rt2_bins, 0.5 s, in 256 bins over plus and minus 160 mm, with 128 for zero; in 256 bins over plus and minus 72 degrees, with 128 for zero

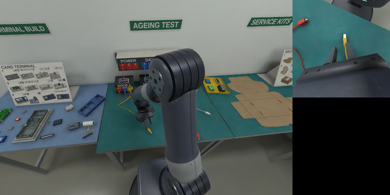R 360 93 43, -27 -22 -94, -65 76 1, 29. Base. Head -6 47. Camera 20 146 654, 68 -7 -73, -10 -99 0

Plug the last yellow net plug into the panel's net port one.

0 125 129 126 119 137 128 187 128 128 128 128 128
